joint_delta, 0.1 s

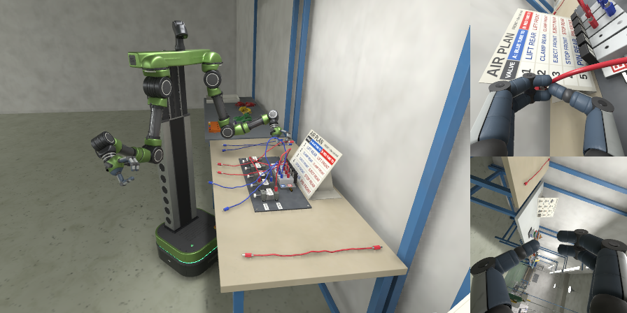R joints 75 13 114 40 -101 -80, 403 -611 282, 97 18 -16, 8 42 91, 24, tips 0 -21 130, 12 20 130, -12 20 131. L joints 40 9 105 41 -107 -26, 576 403 171, 90 -29 -32, -41 -38 -83, 0, tips 0 8 129, 12 -4 131, -12 -3 128. Torso joints 661. Base. Camera 1358 -1120 804, -58 71 -40, 78 63 0

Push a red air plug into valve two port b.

R500500500500500500501t500500499i500500500m500500500 L526519475409489383500t500494496i500508496m500500500 B500500500
